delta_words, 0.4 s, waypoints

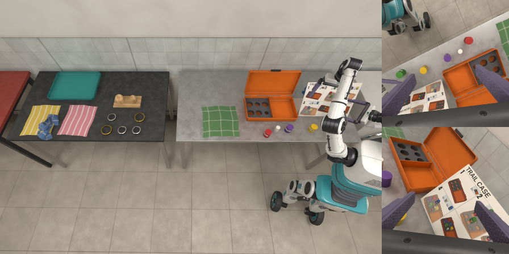R 1074 1242 837, -56 48 67, 56 -38 74, 128. L 772 994 746, 0 100 0, -95 0 31, 128. Base. Camera 1530, -1 87 48, 100 1 0

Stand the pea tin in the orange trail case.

R right 97 down 101 near 14 tipnear 27 cw 43 tipleft 12 L right 0
